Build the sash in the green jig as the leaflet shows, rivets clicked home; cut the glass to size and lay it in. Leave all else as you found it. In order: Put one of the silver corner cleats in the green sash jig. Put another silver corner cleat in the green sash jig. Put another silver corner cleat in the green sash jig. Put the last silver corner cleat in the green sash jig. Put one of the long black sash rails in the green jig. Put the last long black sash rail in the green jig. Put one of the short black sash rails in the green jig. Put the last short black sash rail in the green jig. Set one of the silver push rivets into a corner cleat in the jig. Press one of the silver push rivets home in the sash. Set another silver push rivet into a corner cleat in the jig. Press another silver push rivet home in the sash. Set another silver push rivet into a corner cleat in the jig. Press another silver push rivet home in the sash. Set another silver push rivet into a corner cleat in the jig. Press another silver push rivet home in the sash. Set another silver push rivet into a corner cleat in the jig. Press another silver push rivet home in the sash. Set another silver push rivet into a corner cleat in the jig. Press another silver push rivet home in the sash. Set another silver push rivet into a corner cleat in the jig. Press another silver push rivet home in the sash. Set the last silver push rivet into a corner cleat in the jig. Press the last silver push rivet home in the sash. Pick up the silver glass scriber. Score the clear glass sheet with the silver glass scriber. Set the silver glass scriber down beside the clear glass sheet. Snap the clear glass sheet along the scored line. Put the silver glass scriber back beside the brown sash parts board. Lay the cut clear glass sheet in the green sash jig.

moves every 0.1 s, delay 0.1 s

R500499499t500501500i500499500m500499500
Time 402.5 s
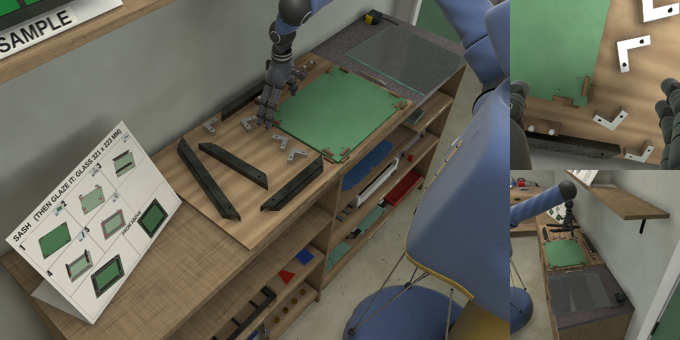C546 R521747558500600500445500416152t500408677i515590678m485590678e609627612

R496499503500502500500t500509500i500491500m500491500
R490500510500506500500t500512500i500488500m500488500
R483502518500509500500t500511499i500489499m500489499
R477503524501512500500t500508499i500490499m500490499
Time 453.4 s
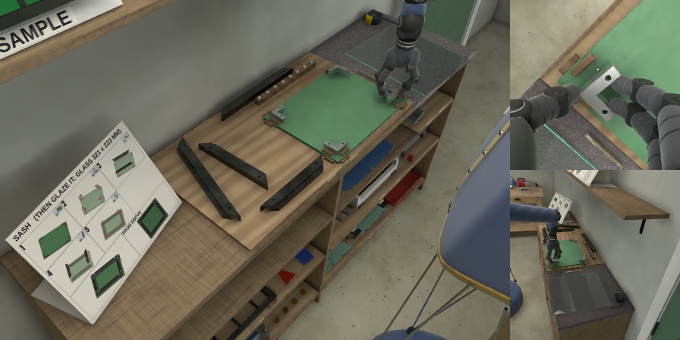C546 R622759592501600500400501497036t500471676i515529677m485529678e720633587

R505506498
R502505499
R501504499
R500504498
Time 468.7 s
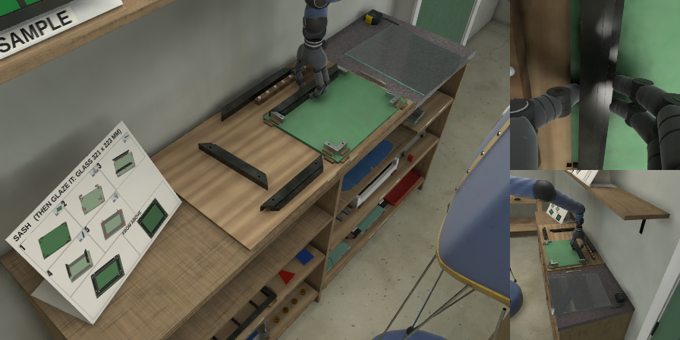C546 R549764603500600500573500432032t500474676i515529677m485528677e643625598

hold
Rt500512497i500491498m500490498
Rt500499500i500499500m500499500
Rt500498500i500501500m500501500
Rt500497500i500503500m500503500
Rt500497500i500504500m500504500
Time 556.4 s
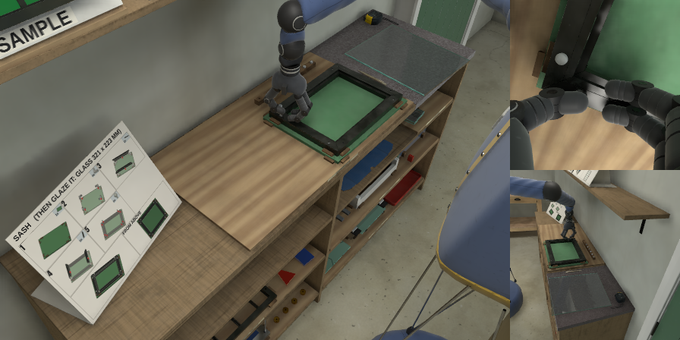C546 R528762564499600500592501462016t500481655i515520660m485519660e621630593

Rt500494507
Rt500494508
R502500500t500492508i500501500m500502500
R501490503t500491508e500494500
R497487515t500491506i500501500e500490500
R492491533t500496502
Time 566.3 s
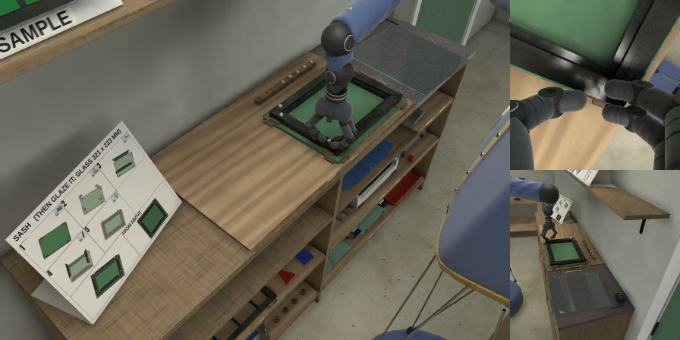C546 R559761531500600500592500462018t500479659i515519660m485519660e632631596

R512492499
R514497498
R510501498
R505504498
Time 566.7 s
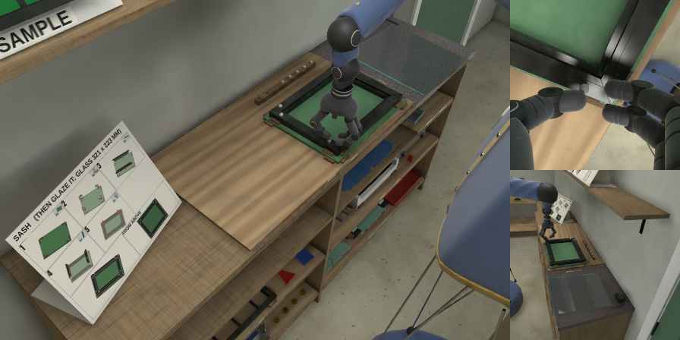C546 R564758531500600500592500462018t500479659i515519660m485519660e636630597

R502506498
R500507499
R500507499t500499500e500502501
R501508499
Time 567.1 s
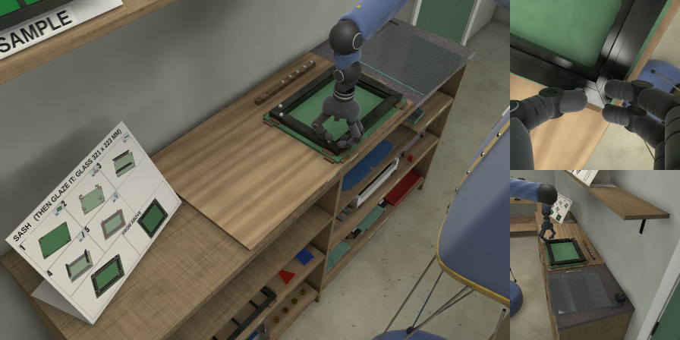C546 R564760531500600500592500462016t500481657i515519660m485519660e636631597

R501510499t500497503
R502510499
Rt500496505
R502505499500501499500t500495506
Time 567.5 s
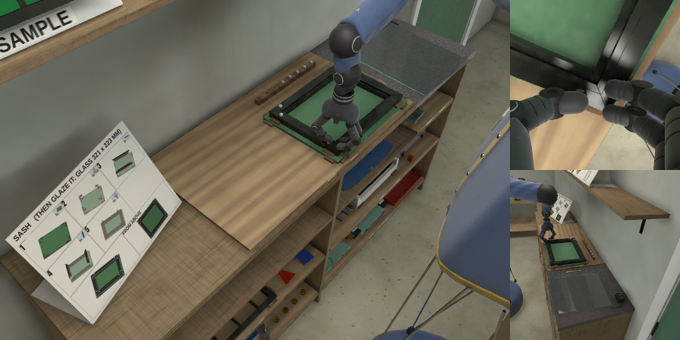C546 R564762531499600500592501462015t500481655i515519660m485519660e635632596

Rt500495507
Rt500494507
R502500501t500492508i500502500m500502500
R500489503t500491508
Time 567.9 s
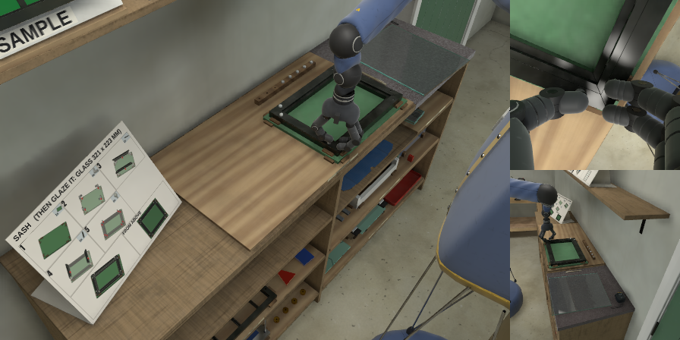C546 R564762531499600500592501461016t500481656i515519660m485520660e636632596

R493486515t500491507m500501500
R484490532t500498501
R480496543t500503496e511493502
R479499546t500505495
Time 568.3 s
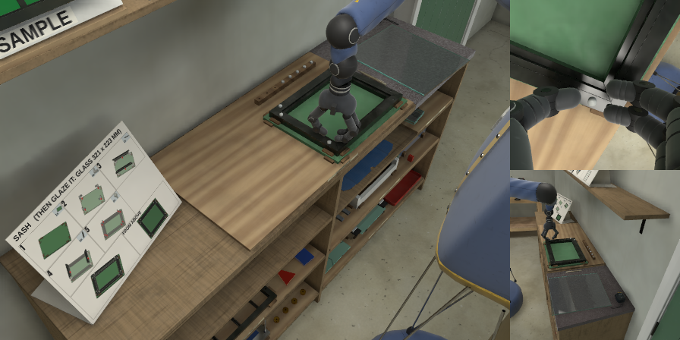C546 R559758541500600500592500461025t500473663i515521660m485521660e640628597

R478499546
R477499546
R477499547
R478500546e495499499
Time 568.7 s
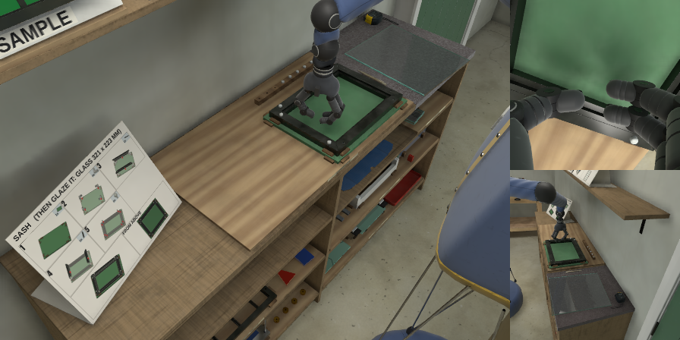C546 R551759560500600499592499461021t500477659i515521660m485521660e640628597

R479500546e491497498
R478499546
R478499546
R478500546
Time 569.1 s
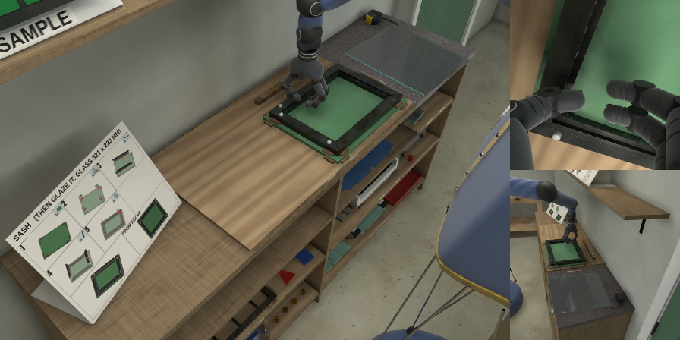C546 R540759584501600499592499461021t500477659i515521660m485521660e636627596

R478500547
R478500546
R479501543e476503494
R481502537
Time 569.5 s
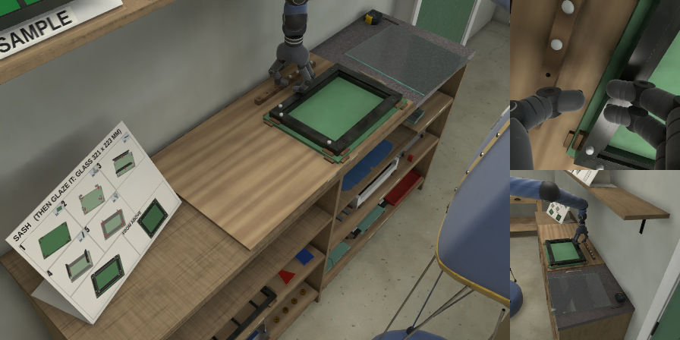C546 R530760605500600499592499461021t500477659i515521660m485521660e627628594

R487505526
R495511511
R500514501
R501511498
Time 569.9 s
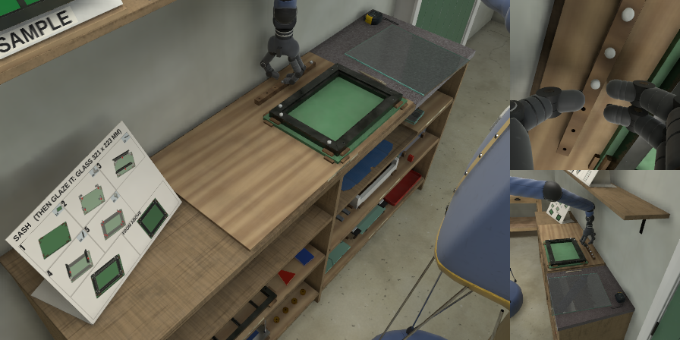C546 R526764615500600499592499461021t500477659i515521660m485521660e622631593

R500506498
hold
hold
Rt500503500i500496500m500496500
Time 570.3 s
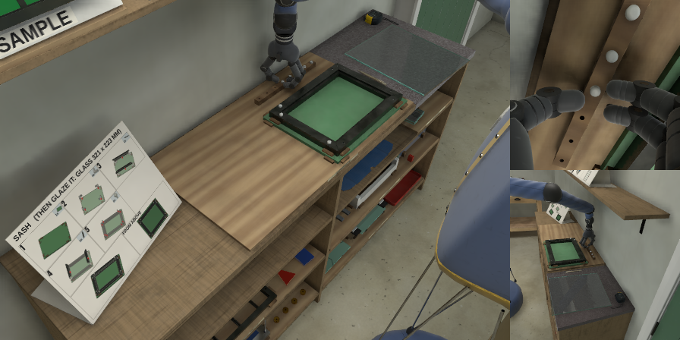C546 R526767615500600500592500461021t500477659i515521660m485521660e621632593

Rt500504500i500495500m500495500
Rt500504500m500495500
R501499498t500504500i500495500m500495500
Ri500495500m500495500
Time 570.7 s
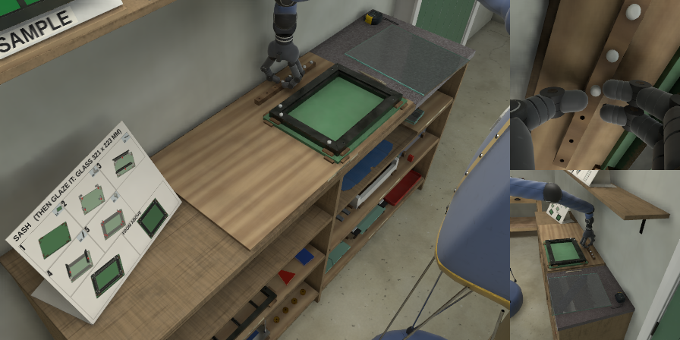C546 R526767615500600500592500461012t500482659i515516660m485516660e621632593

Rt500503500m500495500
Rt500504500i500495500m500495500
Rt500504500i500495500m500495500
Rt500504500i500495500m500496500
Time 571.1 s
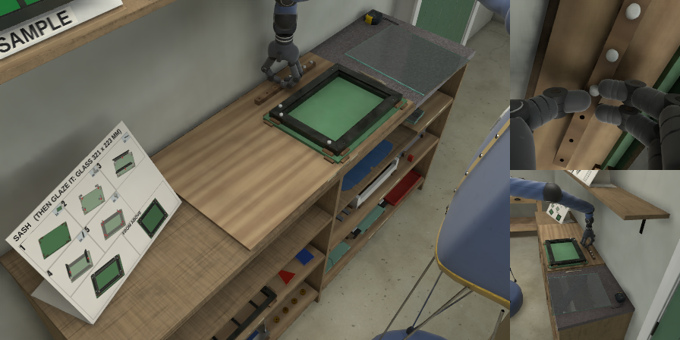C546 R526767615500600500592500461003t500485659i515512660m485510660e621632593

Rt500500499i500499500m500500499
Rt500501499i500499499
Rm500501500
R500499499
R500498499
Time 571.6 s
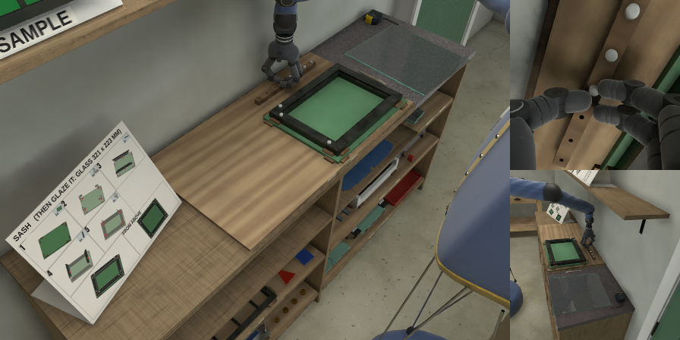C546 R526767615500600500592500461003t500485659i515512660m485509660e621632593

R501496499
R501490498
R500484498i500498499m500499499
R501475496
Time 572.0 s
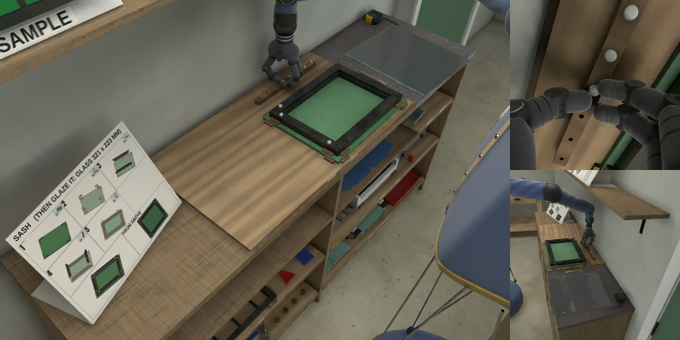C546 R526765615500600500592500461003t500485659i515512660m485509660e622631593

R505470490500502500500m500499500
R513479474500506499500
R521491460500509499500e518496505
R524497453500511500500
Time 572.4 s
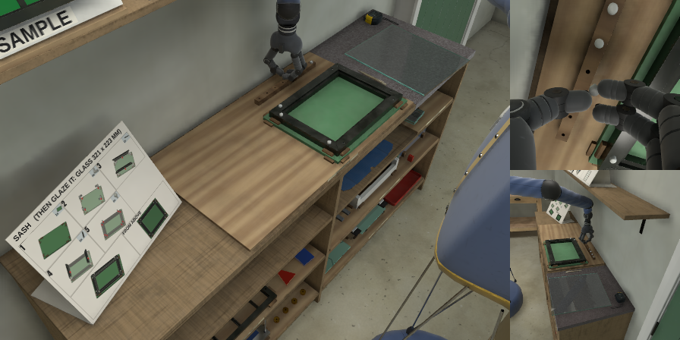C546 R528756609500600500590500457003t500485659i515512660m485508660e628627594

R524498452499512500500
R524500452499511499500
R523499452499511499500
R524498452499511500500
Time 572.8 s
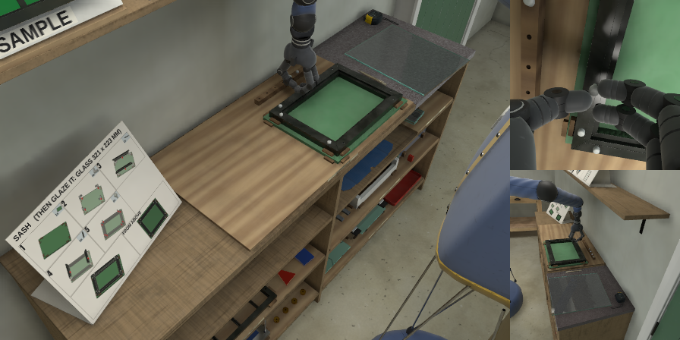C546 R539755589500600501582501442003t500485659i515512660m485508660e638627597

R525498452499511500500
R525499452499511499500e509501502
R523499452499511499500
R523498452499511500500
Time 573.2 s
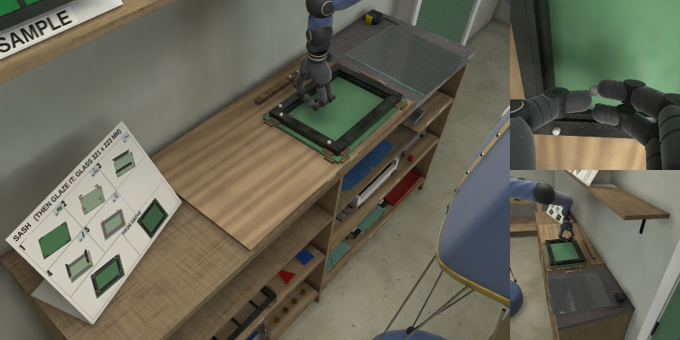C546 R551755566500600501569501428003t500485659i515512660m485508660e644628598

R524499452499511500500
R524499452499511499500
R524498453499511499500e496503500
R522498457499510499500e495501500
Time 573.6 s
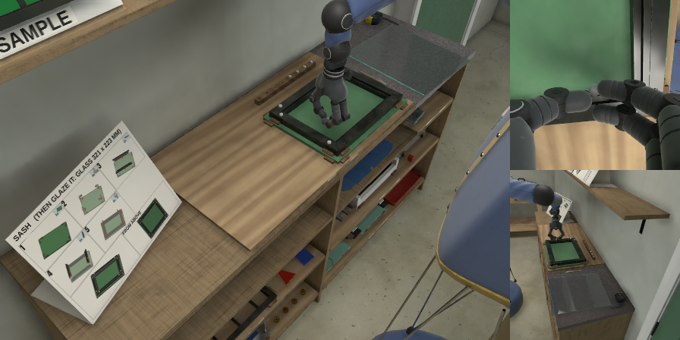C546 R559755547500600501557501418003t500485659i515512660m485508660e645631598

R518499463499508500500e496503500
R512503474499506500500
R507506486
R503505494499501499500
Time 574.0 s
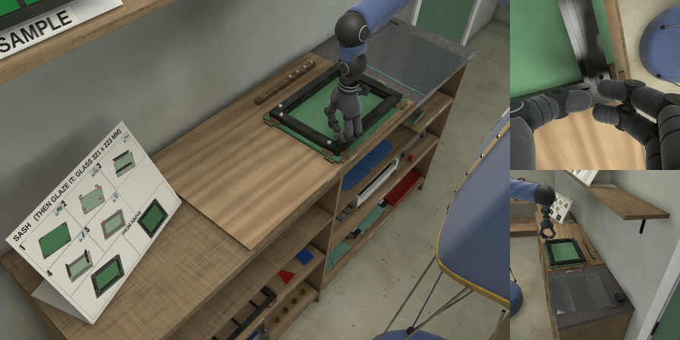C546 R567756532499600501546501411003t500485659i515512660m485508660e642632598

hold
hold
R501498498
hold
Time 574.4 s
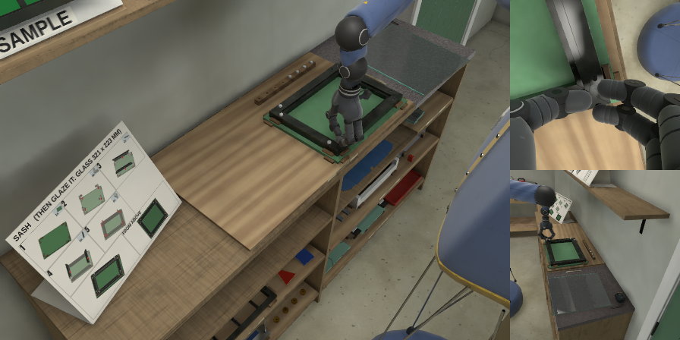C546 R568757531500600500545500411003t500485659i515512660m485508660e641633597

R503499500
R504500502
R503501501
R501501500
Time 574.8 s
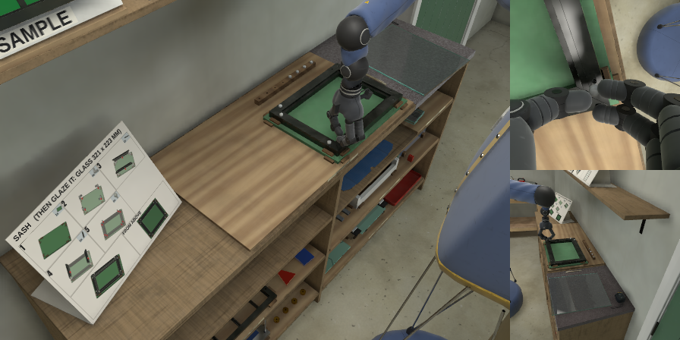C546 R569757532500600500545500411003t500485659i515512660m485508660e643633598

R500502499
R500502498
R501503498
R501503499
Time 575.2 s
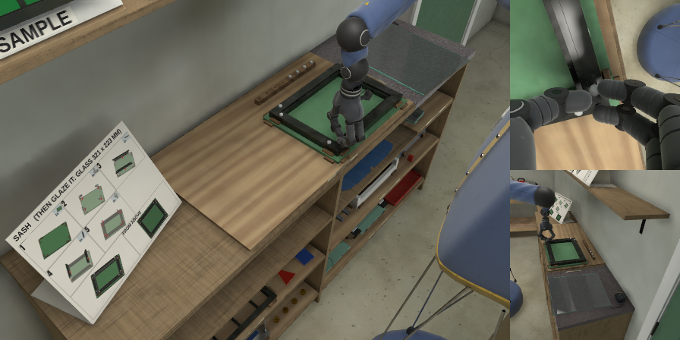C546 R569759532500600500546499411003t500485659i515512660m485508660e643634598

R500502499
R500501499
R500501499t500502499
R501501498
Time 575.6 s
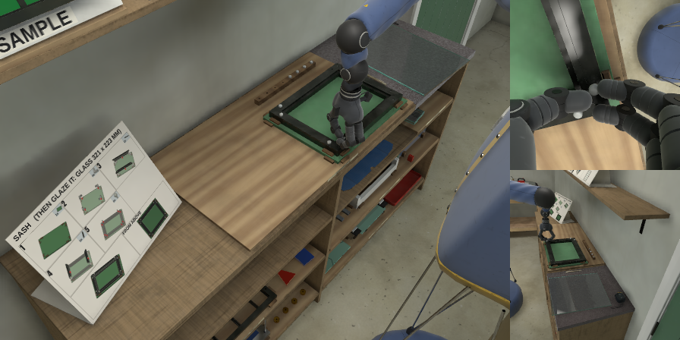C546 R569760532500600500546500411002t500485659i515512660m485508660e643635598

R501501498
hold
hold
R500500499i500498500m500499500
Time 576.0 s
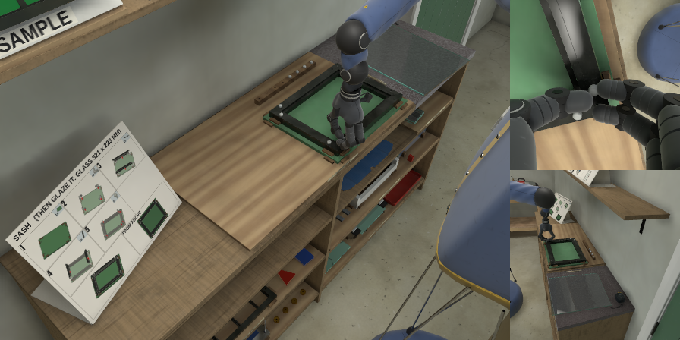C546 R569761532500600500546500411001t500486658i515511660m485508660e643635598

R500501499
R500502498
R500502498m500499499
R501502499t500502500
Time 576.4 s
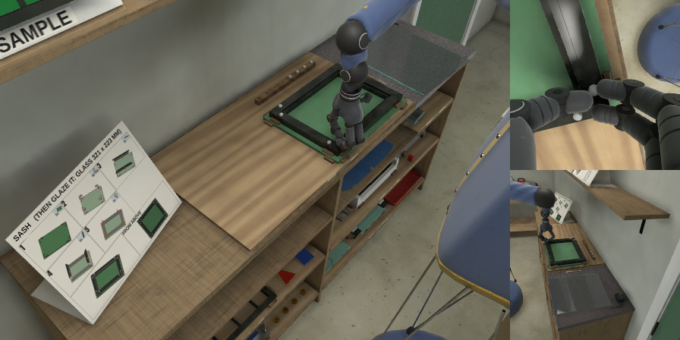C546 R569761532500600500546500411000t500486658i515511659m485507660e642635598

R501502499
Ri500498499
hold
R500501498
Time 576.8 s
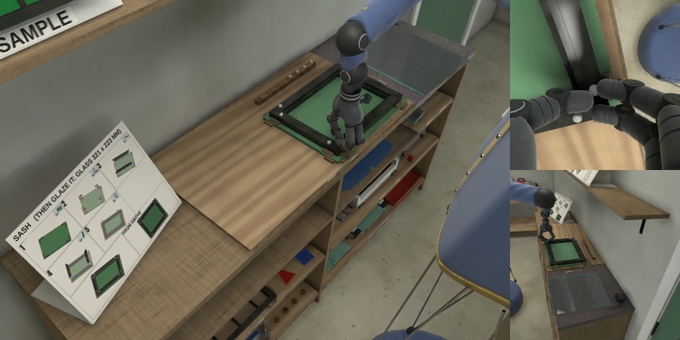C546 R569762532500600500546500411000t500487658i515511660m485507659e643636598

hold
Rt500501500
Rt500501500i500499500
R501499499t500499500i500501500m500501500
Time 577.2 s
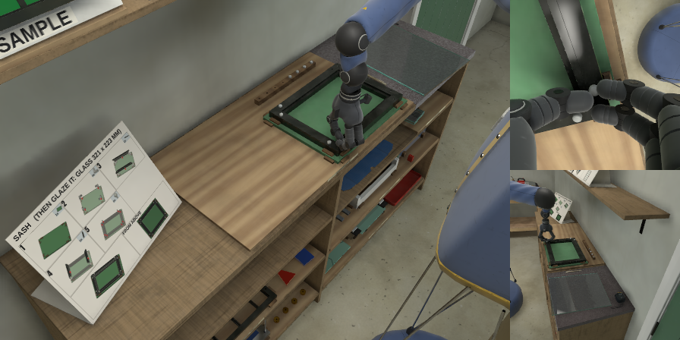C546 R569762532500600500546500411000t500487658i515511659m485507659e642636598

Rt500497500i500502500m500503500
Rt500496500i500504500m500504500
Rt500495500i500505500m500505500
R500499498t500494501i500507501m500510501
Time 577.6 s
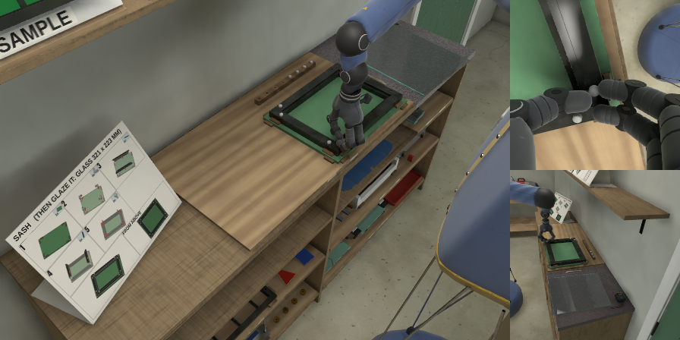C546 R569762532500600500546500411004t500484658i515513659m485509659e643636598

Rt500496501
hold
Ri500501500
hold
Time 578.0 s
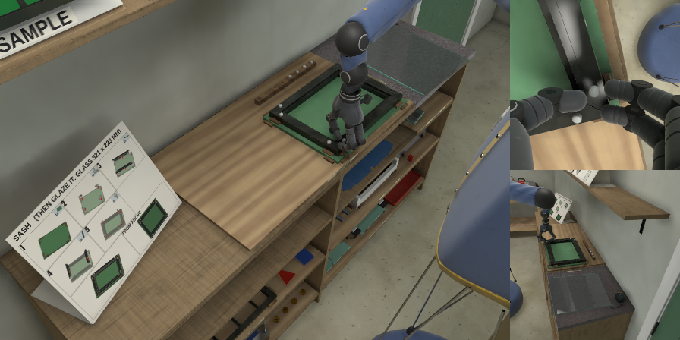C546 R569762532500600500546500411017t500479659i515519660m485518660e643636598

R500497499m500501500
R500494498
R501490498
R502488497
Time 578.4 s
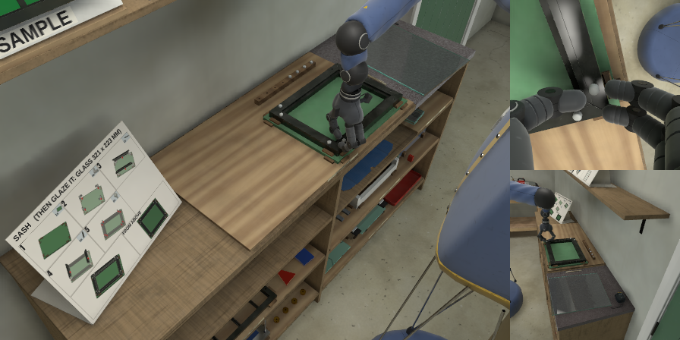C546 R569760532500600500545500411018t500479659i515520660m485520660e643635598

R507491493
R511495490
R509499491
R506502494e502499500
